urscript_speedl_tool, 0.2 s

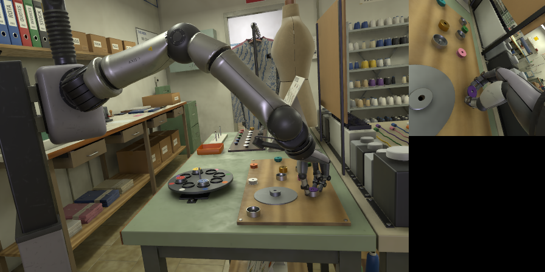R 225 287 659, 0 100 1, 83 0 55, 24, tips 13 20 104, 20 56 105, 5 57 105, -8 34 54. Base. Camera 304, -2 20 98, 99 11 0

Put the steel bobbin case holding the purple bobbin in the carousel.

speedl(in_tool([0.000, 0.001, -0.006, 0.00, 0.00, 0.00]), a=5)
rq_move(229)
set_thumb([0.001, 0.015, -0.001])
set_index([0.000, -0.006, -0.001])
set_middle([0.004, -0.013, -0.002])
set_ring([0.000, 0.000, 0.000])
set_base([0.000, 0.000, 0.00])
